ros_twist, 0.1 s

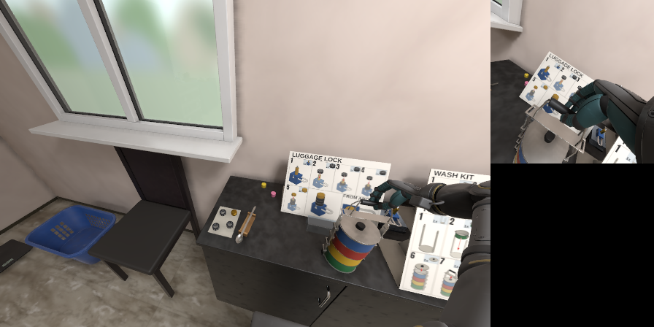R 412 -110 310, 13 32 -94, 99 1 14, 11, tips 13 26 104, 18 50 105, 3 49 105. Base. Head 13 35. Camera 25 178 664, 80 18 -57, 22 -97 0

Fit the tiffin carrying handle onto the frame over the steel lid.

twist: {linear: {x: -0.001, y: -0.002, z: -0.021}, angular: {x: 0.00, y: 0.00, z: 0.00}}
gripper: {position: 0.000}
thumb: {thumb_x: 0.000, thumb_y: 0.000, thumb_z: 0.000}
index: {index_x: 0.000, index_y: 0.000, index_z: 0.000}
middle: {middle_x: 0.000, middle_y: 0.000, middle_z: 0.000}
cmd_vel: {linear: {x: 0.000, y: 0.000}, angular: {z: 0.00}}
head: {pan: 0.00, tilt: 0.00}
